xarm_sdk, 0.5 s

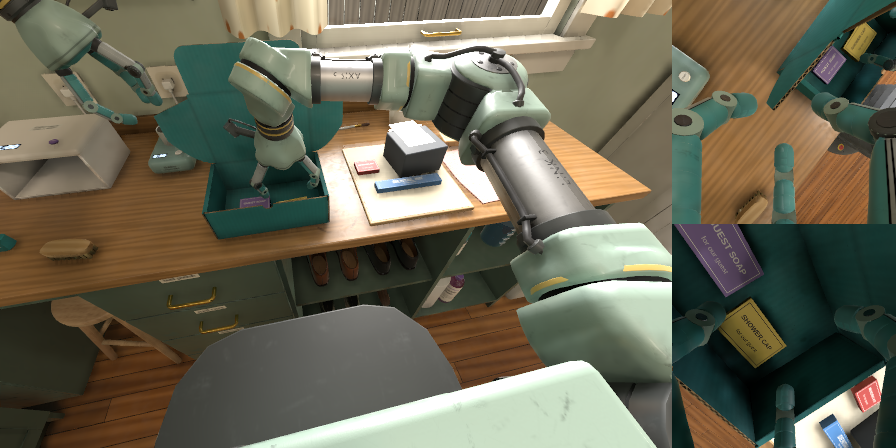R 551 3 86, 31 0 -95, 52 -84 16, 94, tips 0 -58 147, 45 26 147, -47 29 146. L 626 237 235, 7 -42 -91, -36 -86 36, 50, tips 0 33 147, 28 -16 147, -28 -16 147. Base. Camera 103 -14 447, 63 -13 -77, -20 -98 0
right.set_servo_cartesian([551.4, 3.1, 85.8, 170.3, -15.0, 34.2])
right.set_gripper_position(564)
right.move_thumb(0.0, -58.2, 146.7)
right.move_index(45.2, 26.0, 146.6)
right.move_middle(-47.0, 28.6, 146.5)
left.set_servo_cartesian([626.4, 236.6, 235.2, 158.1, -12.3, -17.9])
left.set_gripper_position(298)
left.move_thumb(0.0, 33.3, 147.0)
left.move_index(28.3, -16.3, 146.8)
left.move_middle(-28.4, -16.3, 146.8)
base.move(0.0, 0.0, 0.0)

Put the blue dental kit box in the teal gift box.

right.set_servo_cartesian([544.0, -79.8, 125.4, 173.3, -10.9, 32.3])
right.set_gripper_position(567)
right.move_thumb(0.0, -55.3, 146.7)
right.move_index(47.4, 27.2, 146.4)
right.move_middle(-48.3, 29.0, 146.4)
left.set_servo_cartesian([626.4, 236.5, 235.2, 158.1, -12.3, -17.9])
left.set_gripper_position(299)
left.move_index(28.4, -16.9, 147.0)
left.move_middle(-28.4, -17.0, 147.0)
base.move(-0.1, 0.0, 0.0)
